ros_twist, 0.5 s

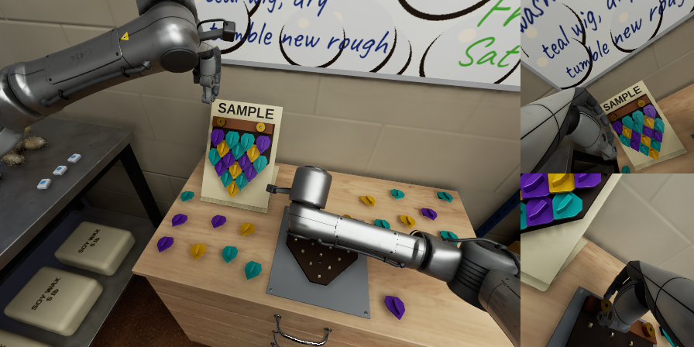R 613 -75 45, -1 0 -100, 96 -26 -1, 14, tips 15 29 134, 17 69 135, 7 49 67, -11 46 61. L 654 163 362, 0 0 -100, -100 0 0, 5, tips 17 -35 122, 19 -66 124, 7 -47 80, -11 -44 71. Base. Camera 138 9 633, 72 7 -69, 9 -100 0

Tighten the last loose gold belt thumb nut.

right_twist: {linear: {x: -0.002, y: -0.001, z: 0.001}, angular: {x: 0.02, y: 0.01, z: 1.97}}
right_gripper: {position: 0.016}
right_thumb: {thumb_x: -0.001, thumb_y: -0.006, thumb_z: -0.001}
right_index: {index_x: 0.000, index_y: 0.004, index_z: 0.000}
right_middle: {middle_x: 0.000, middle_y: 0.000, middle_z: 0.000}
right_ring: {ring_x: 0.000, ring_y: 0.000, ring_z: 0.000}
left_twist: {linear: {x: 0.000, y: -0.001, z: 0.000}, angular: {x: 0.00, y: 0.00, z: 0.00}}
left_gripper: {position: 0.005}
left_thumb: {thumb_x: 0.000, thumb_y: 0.000, thumb_z: 0.000}
left_index: {index_x: 0.000, index_y: 0.000, index_z: 0.000}
left_middle: {middle_x: 0.000, middle_y: 0.000, middle_z: 0.000}
left_ring: {ring_x: 0.000, ring_y: 0.000, ring_z: 0.000}
cmd_vel: {linear: {x: 0.000, y: 0.000}, angular: {z: 0.000}}
